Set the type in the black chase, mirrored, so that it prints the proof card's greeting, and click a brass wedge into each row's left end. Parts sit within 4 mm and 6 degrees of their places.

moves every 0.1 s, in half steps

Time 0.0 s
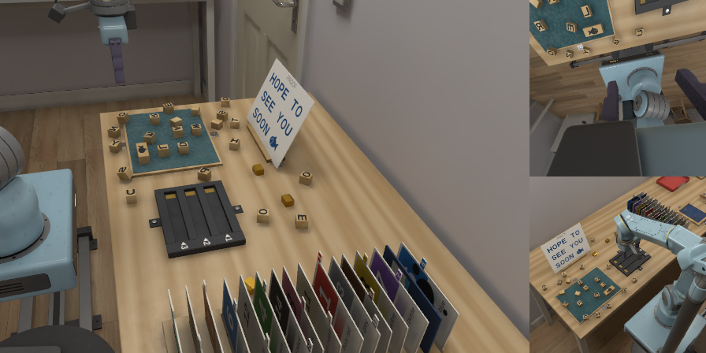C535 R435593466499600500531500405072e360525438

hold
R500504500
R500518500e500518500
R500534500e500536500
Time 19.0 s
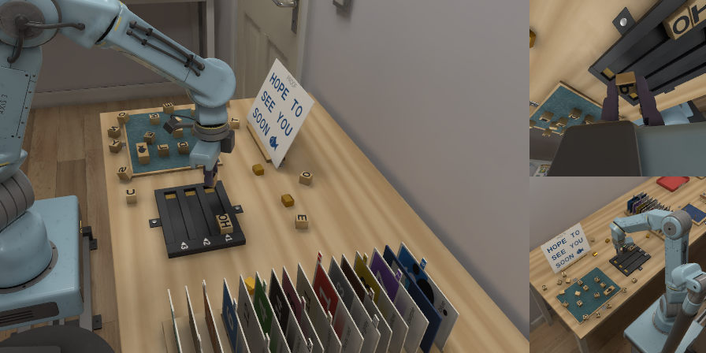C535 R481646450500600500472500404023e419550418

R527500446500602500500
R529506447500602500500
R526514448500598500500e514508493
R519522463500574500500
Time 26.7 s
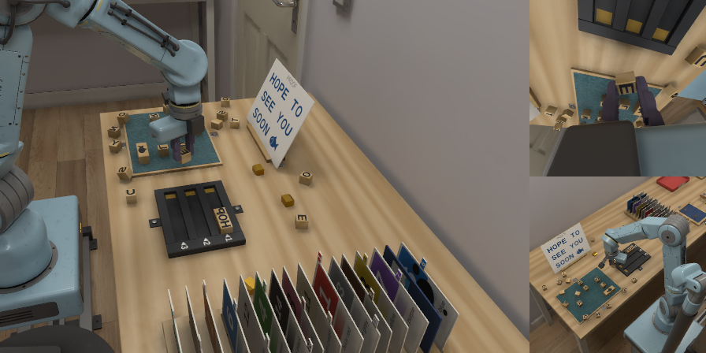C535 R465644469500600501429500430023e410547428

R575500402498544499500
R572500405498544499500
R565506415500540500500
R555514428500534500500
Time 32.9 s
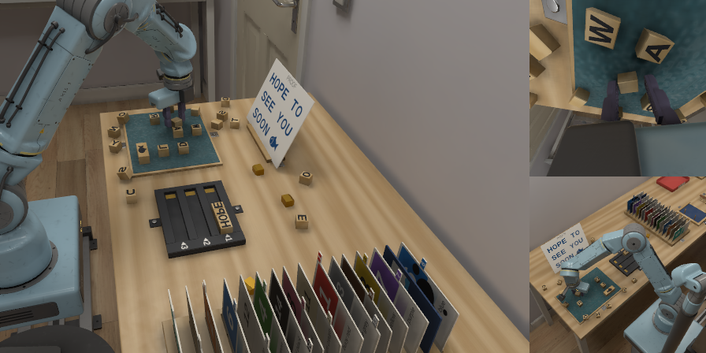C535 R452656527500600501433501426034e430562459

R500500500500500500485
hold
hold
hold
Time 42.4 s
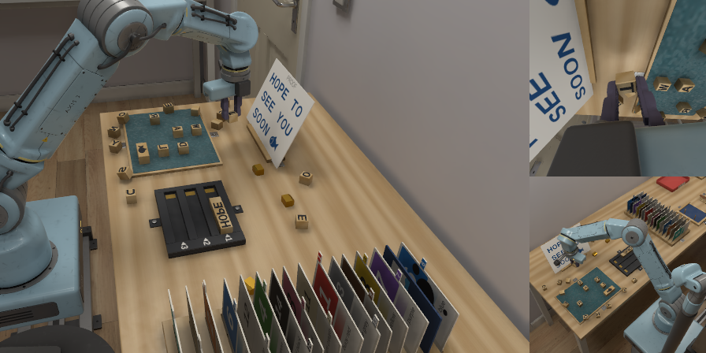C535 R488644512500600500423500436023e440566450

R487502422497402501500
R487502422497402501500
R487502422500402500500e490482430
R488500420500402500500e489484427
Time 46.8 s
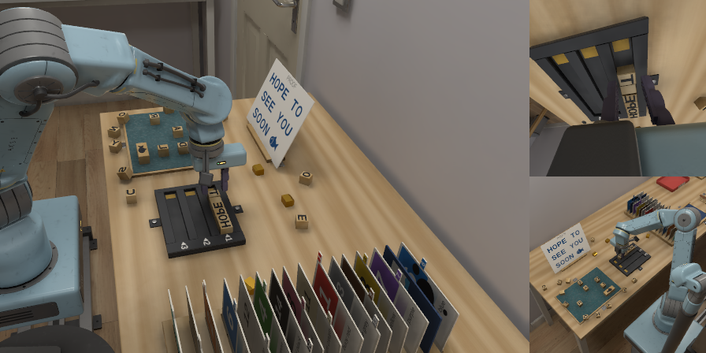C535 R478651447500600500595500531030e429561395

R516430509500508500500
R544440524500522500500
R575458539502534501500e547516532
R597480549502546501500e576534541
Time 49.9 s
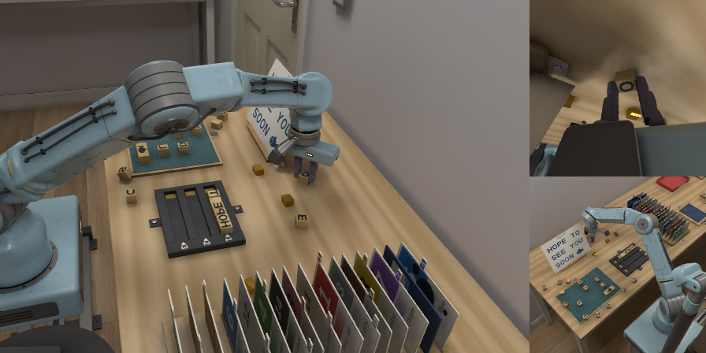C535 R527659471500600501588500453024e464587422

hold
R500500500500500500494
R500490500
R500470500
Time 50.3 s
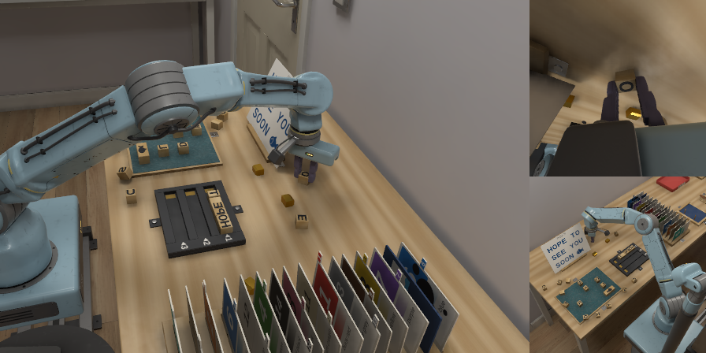C535 R527658471500600501588500453023e464587423

R496446498
R488426497500496500500
R471422491500488500500e468460488
R451428482500478500500
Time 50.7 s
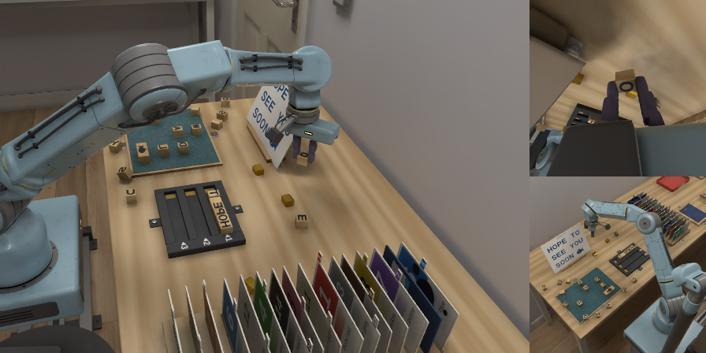C535 R524643470500600501590500456023e458580422

R427452471499466502500
R403476462497454501500
R388494456498448499500e422440436
R382500455500446500500e417446436
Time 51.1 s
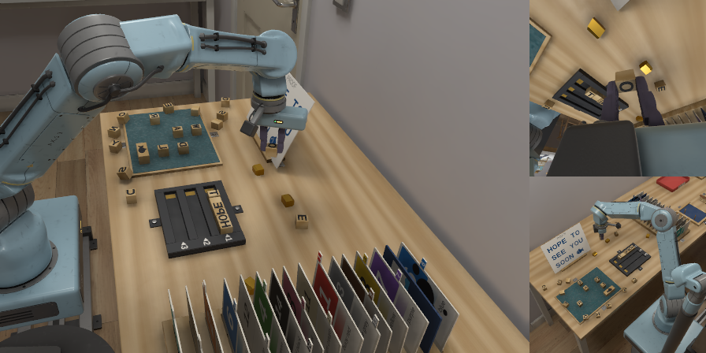C535 R508637464501600500598499482023e443566411

R384506456499446502500e418452445
R393516460499450502500e426462455
R413532465499458502500e444478463
R439550474499472502500e475496473
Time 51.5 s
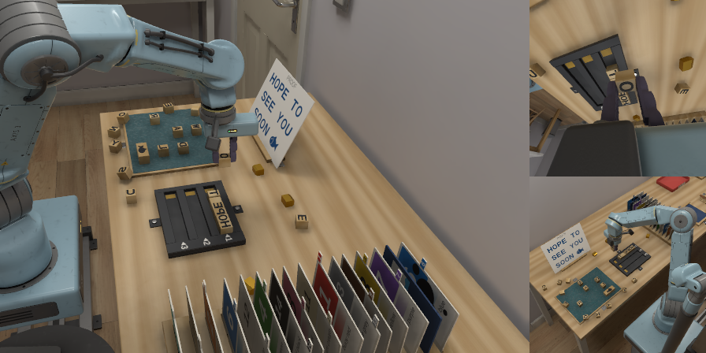C535 R481640454500600500597500524023e427558401

R465558486500482500500e502506481
R483552494
R495536498500498500500
hold
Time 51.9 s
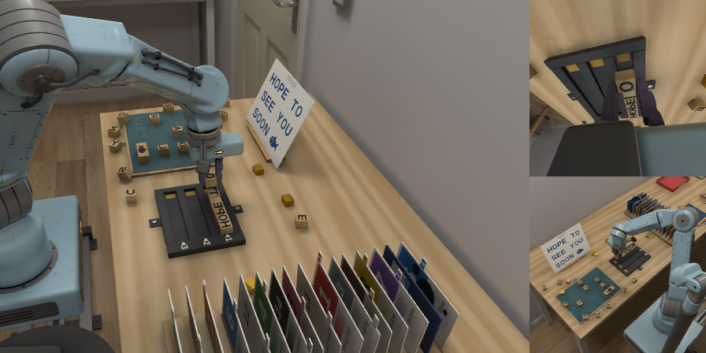C535 R476650452500600500595500532023e429560398

hold
hold
hold
hold
R503510499
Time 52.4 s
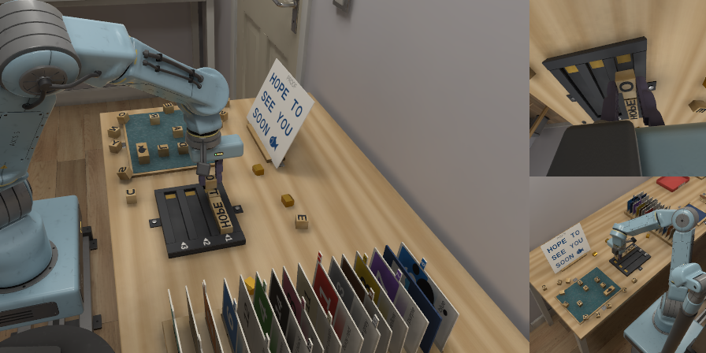C535 R476651452500600500595500532023e429560398

R504518500502500501500
R504522500
R503522499
R501518498
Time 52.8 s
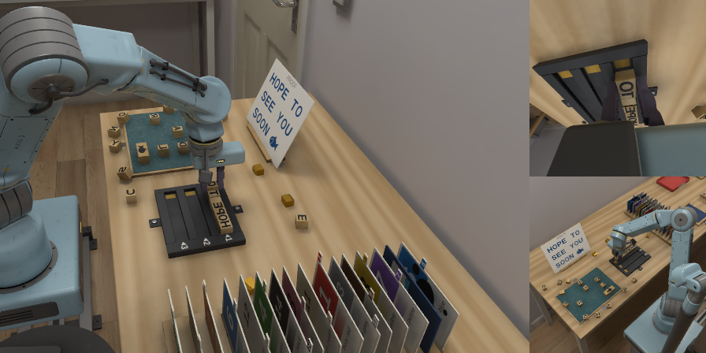C535 R477655452499600501595500532023e432562398

R502512496
R503510497
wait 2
R500500500500500500500
hold
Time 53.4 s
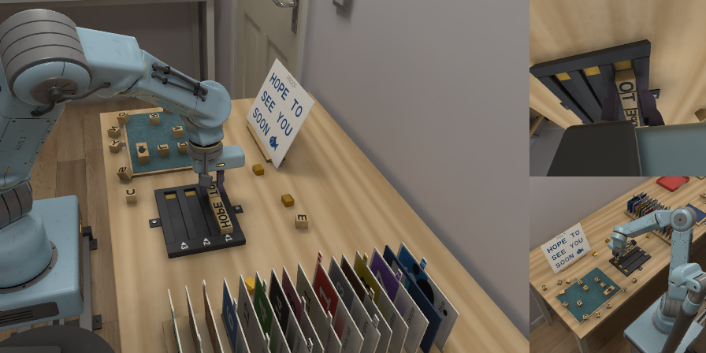C535 R477656451499600501595501532023e433562397

hold
hold
R500500500500500500510
R500500500500500500507
hold
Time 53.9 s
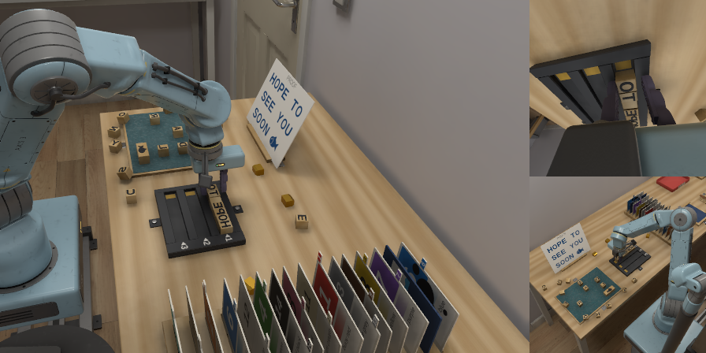C535 R477656451499600501595500532030e433562397

hold
R500496500
R500488500
R498474505500502500500
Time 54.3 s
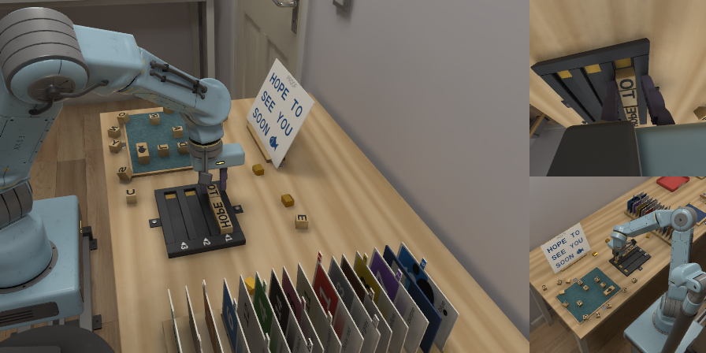C535 R477655451499600501595500532030e432562397

R498460523500506500500
R498458548500512500504
R498472576500520500500
R499486598501526498500
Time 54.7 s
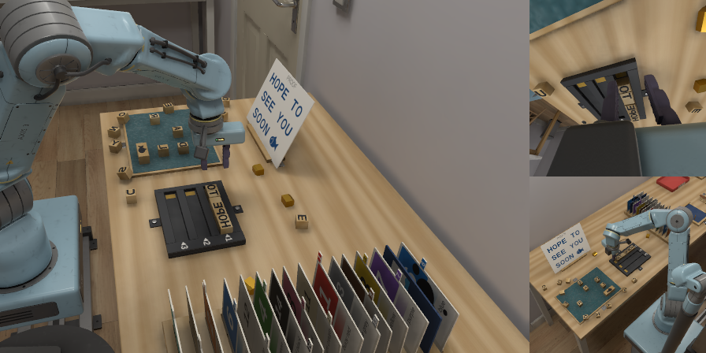C535 R476647464500600501598500520034e431559404

R498496611500530500500e538510570
R496498615500532500500e543516575
R498500620500534500500e541518583
R496500619500532500500e535522586
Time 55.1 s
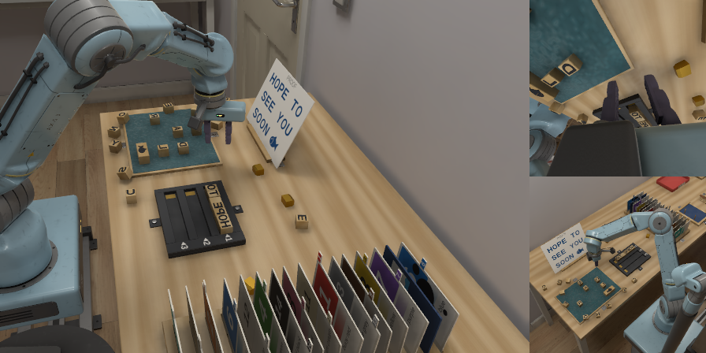C535 R476647490500600500600500496034e440562421

R500500616501532498500e531526587
R499498618501532498500
R497498617502532501500
R496500619502532501500
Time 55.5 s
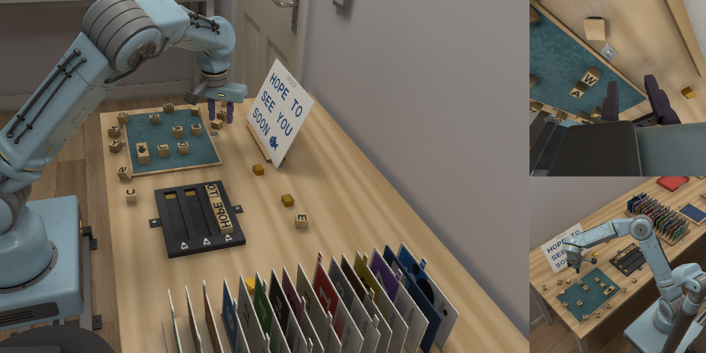C535 R476647516500600500596500471034e446568442

R499500614500530500500
R497504607500528500500
R498514587500524500500e510542575
R500522564500518500500
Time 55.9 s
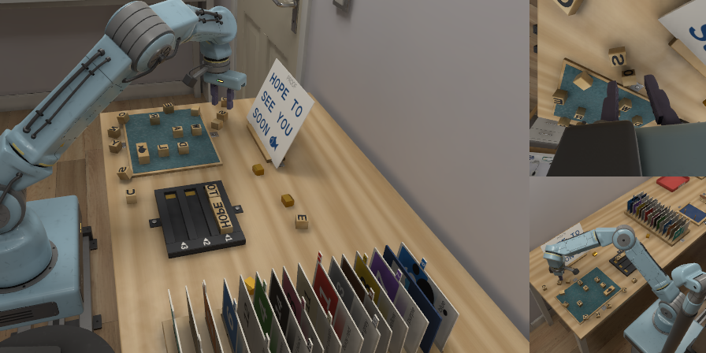C535 R475649537500600499588500453034e448577461

R501528536502510501500
R501524518503504499500
R500512504
R500504500500500500500
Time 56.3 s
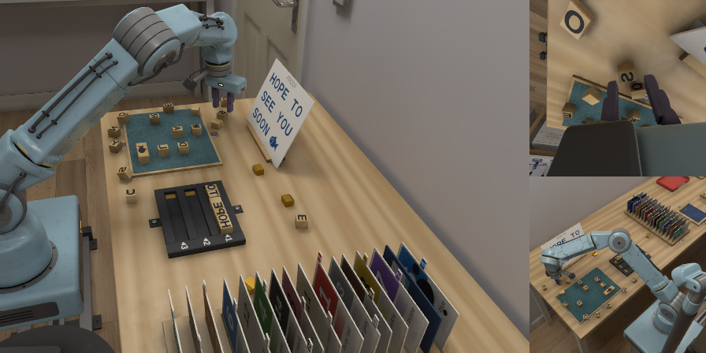C535 R475653541500600500587500450034e449581466

hold
hold
hold
R499510502
R499522502
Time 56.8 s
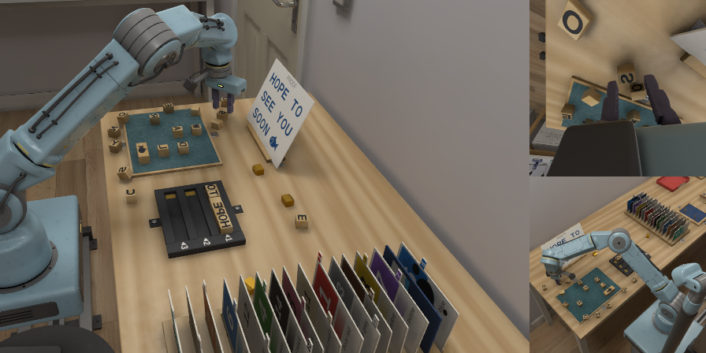C535 R475654541500600500587500450034e449581466

R500526500498500499500
R500520500
R502512501
R502506501
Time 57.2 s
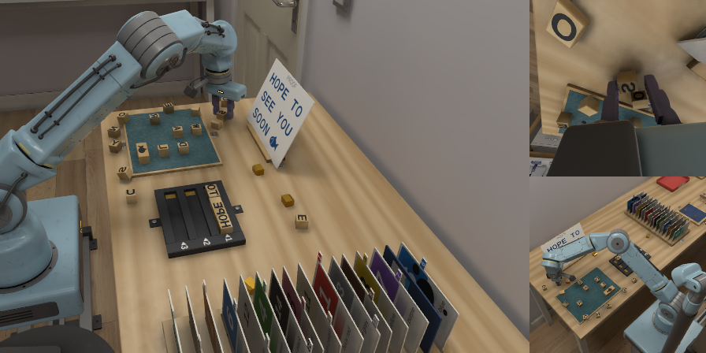C535 R476659541500600499587500450034e450583467

R500502500
hold
hold
R500500500500500500485
hold
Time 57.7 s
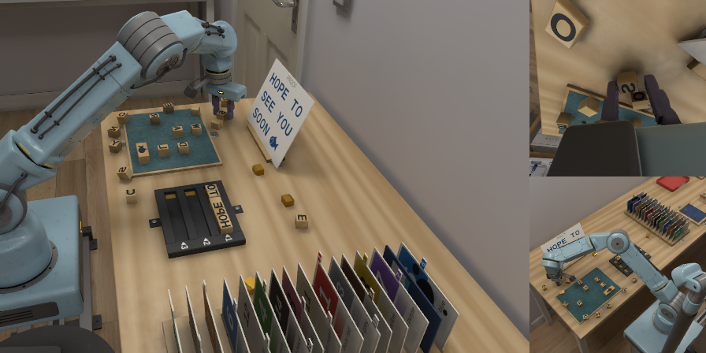C535 R475659541500600499587500450032e450583467

hold
hold
hold
hold
R500498500500500500494
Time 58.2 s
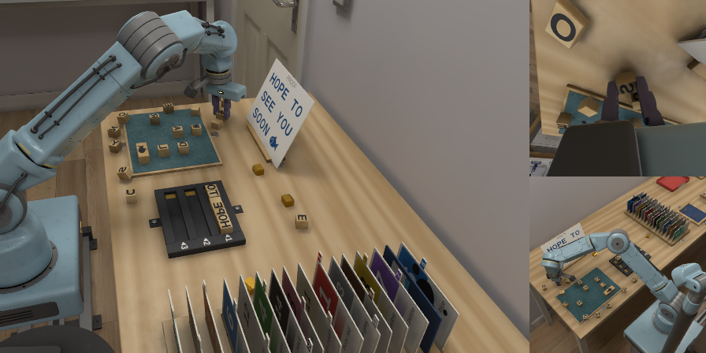C535 R475659541500600499587500450023e450583467

R500482500
R499464497500502500500
R499446482500510500500
R501440463500520500500
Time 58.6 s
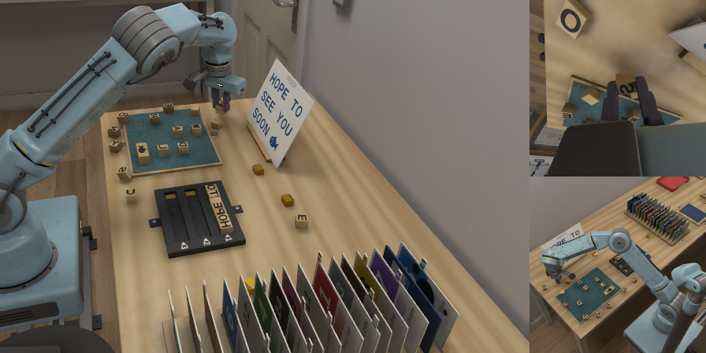C535 R475653541500600499586500449023e448579465

R503454435500534500500e485454442
R505472412500548500500e483452426
R508488391500560500500e476448417
R507498384500566500500
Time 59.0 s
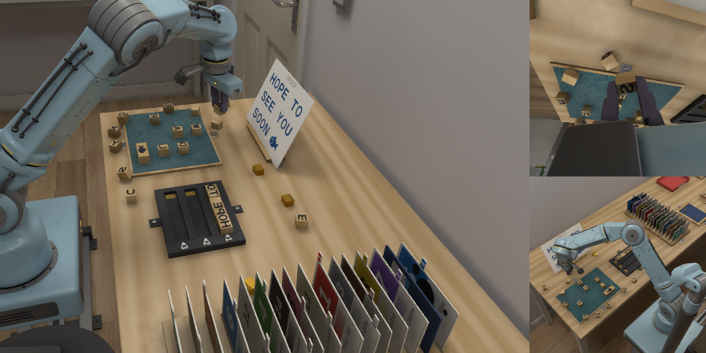C535 R477644522501600500562499422023e443568450

R508502376499568502500
R507502378499566502500
R506500375500568500500
R506500377500568500500
